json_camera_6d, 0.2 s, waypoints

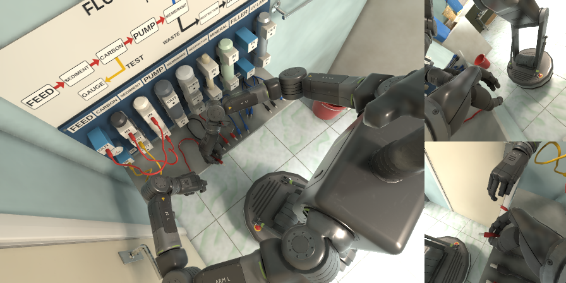R 22 78 977, 40 62 67, -73 66 -17, 7, tips 15 33 124, 24 54 126, 6 56 125, -10 43 56, -22 42 51. L -64 199 929, 12 37 92, -93 36 -3, 20, tips 15 -29 125, 24 -64 125, 6 -65 125, -10 -40 66, -22 -39 60. Base. Camera 972, -11 -36 -92
{"right": {"position": [0.022, 0.078, 0.977], "rotation": [0.555, 0.420, -0.718, -0.727, 0.664, -0.173], "gripper": 0.007, "thumb": [0.015, 0.033, 0.124], "index": [0.024, 0.054, 0.126], "middle": [0.006, 0.056, 0.125], "ring": [-0.010, 0.043, 0.056], "little": [-0.022, 0.042, 0.051]}, "left": {"position": [-0.064, 0.199, 0.929], "rotation": [0.342, 0.856, -0.387, -0.933, 0.360, -0.027], "gripper": 0.020, "thumb": [0.015, -0.029, 0.125], "index": [0.024, -0.064, 0.125], "middle": [0.006, -0.065, 0.125], "ring": [-0.010, -0.040, 0.066], "little": [-0.022, -0.039, 0.060]}, "base": [0.000, 0.000, 0.000]}

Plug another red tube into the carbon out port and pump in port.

{"right": {"position": [0.022, 0.078, 0.977], "rotation": [0.556, 0.420, -0.717, -0.726, 0.665, -0.174], "gripper": 0.000, "thumb": [0.016, 0.044, 0.121], "index": [0.023, 0.048, 0.124], "middle": [0.005, 0.051, 0.123], "ring": [-0.010, 0.042, 0.056], "little": [-0.021, 0.041, 0.051]}, "left": {"position": [-0.083, 0.166, 0.950], "rotation": [0.333, 0.863, -0.379, -0.936, 0.351, -0.024], "gripper": 0.020, "thumb": [0.015, -0.029, 0.124], "index": [0.024, -0.064, 0.125], "middle": [0.006, -0.065, 0.126], "ring": [-0.010, -0.040, 0.067], "little": [-0.021, -0.039, 0.060]}, "base": [0.000, 0.000, -0.001]}
